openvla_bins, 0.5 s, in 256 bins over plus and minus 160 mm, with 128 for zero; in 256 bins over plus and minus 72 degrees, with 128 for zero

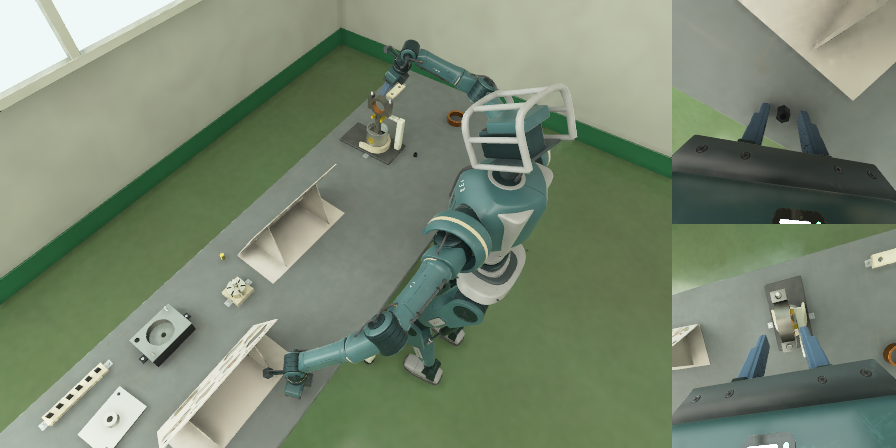R 206 -542 1727, -29 37 88, 61 -64 47, 44. L -114 509 1352, 0 58 81, 23 -79 57, 40. Base. Camera 1409, -1 -59 -81

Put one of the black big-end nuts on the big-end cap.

128 128 128 128 128 128 102 128 130 129 128 128 128 27 128 128 128
